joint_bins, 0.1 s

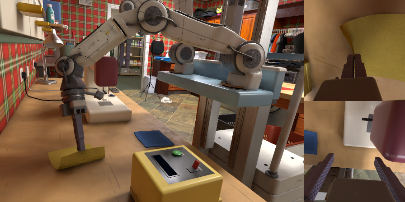R joints 11 1 129 0 50 -11, 560 -238 275, 0 0 -100, 0 -100 0, 80. L joints -18 68 64 -21 62 45, 788 103 49, -10 37 -93, 25 -89 -38, 2. Torso joints 709. Camera 842 669 344, -43 -87 -24, -90 42 8

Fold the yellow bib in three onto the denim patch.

128 128 128 128 128 128 255 126 132 120 128 134 128 0 128
